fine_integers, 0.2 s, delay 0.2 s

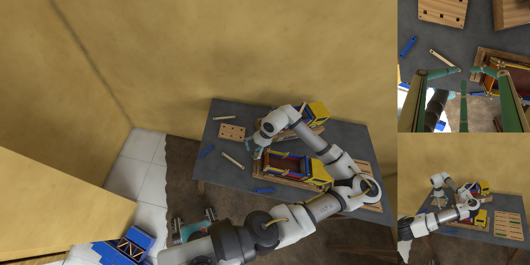R 384 -405 951, 0 2 -100, -74 -68 -2, 34, tips 0 -24 200, 20 12 199, -20 12 200. Base. Camera 103 -29 1811, 48 -12 -87, -26 -97 -1
38421,-40510,95064,-28567,12519,84,3444,0,-2378,19954,2035,1202,19931,-2032,1169,19954,0,0,0

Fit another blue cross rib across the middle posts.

44239,-30381,92291,-27664,14622,92,3454,0,-2384,19951,2039,1216,19925,-2042,1172,19949,2,17,-1
